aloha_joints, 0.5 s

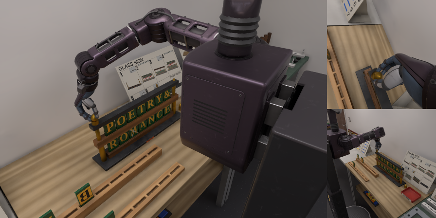R joints 98 12 -114 82 91 -60 48, 514 33 240, -37 -16 -91, 84 36 -41, 18, tips 14 23 104, 21 53 105, 4 56 106, -8 34 48, -18 34 44. Torso joints 852. Base. Camera -86 394 729, 50 -65 -58, -80 -60 -1
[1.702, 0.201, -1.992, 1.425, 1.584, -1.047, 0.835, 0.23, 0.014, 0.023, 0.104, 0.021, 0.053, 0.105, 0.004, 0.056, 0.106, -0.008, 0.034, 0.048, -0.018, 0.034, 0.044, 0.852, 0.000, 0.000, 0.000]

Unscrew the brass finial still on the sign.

[1.600, 0.199, -1.845, 1.309, 1.768, -1.115, -0.443, 0.05, 0.014, 0.044, 0.097, 0.019, 0.042, 0.101, 0.005, 0.043, 0.101, -0.008, 0.035, 0.048, -0.018, 0.034, 0.043, 0.853, 0.000, 0.000, 0.000]
